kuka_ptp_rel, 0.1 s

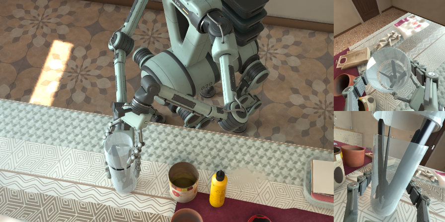R joints 61 -23 -62 50 -148 20 11, 656 435 92, 52 84 -18, 85 -53 0, 83. L joints 76 61 -41 100 -126 94 39, 658 430 245, 69 22 -69, 30 -95 0, 95. Torso joints 238. Camera 978 1237 1781, -29 -46 -84, -83 56 -2

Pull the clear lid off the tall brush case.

R: GRIP(73.7)
L: PTP_REL {A1 1.24, A2 -0.70, A3 0.03, A4 -0.80, A5 -0.02, A6 0.97, A7 -0.55}
L: GRIP(85.3)
